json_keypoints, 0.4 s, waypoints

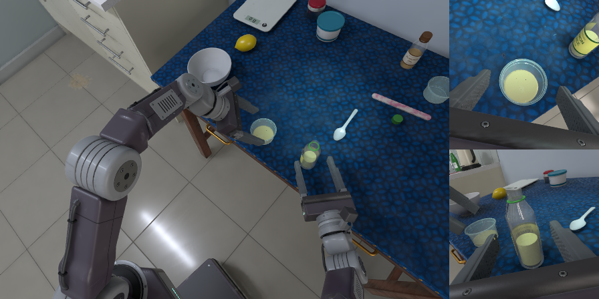R 632 99 72, 57 80 -18, 82 -58 0, 75. L 606 292 72, 50 -35 -79, -57 -82 0, 97. Camera 347 2 774, 18 38 -91, 75 -65 -12
{"right": {"points": [564.2, 3.0, 92.9, 593.6, 126.9, 71.7, 671.4, 71.8, 71.9]}, "left": {"points": [545.4, 334.4, 167.0, 572.2, 243.8, 72.6, 639.3, 340.0, 72.1]}}

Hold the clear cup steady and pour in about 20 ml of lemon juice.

{"right": {"points": [533.0, -43.2, 133.5, 561.8, 80.8, 112.2, 639.8, 26.2, 112.4]}, "left": {"points": [515.1, 355.5, 220.5, 541.4, 264.8, 126.0, 608.6, 361.0, 125.3]}}
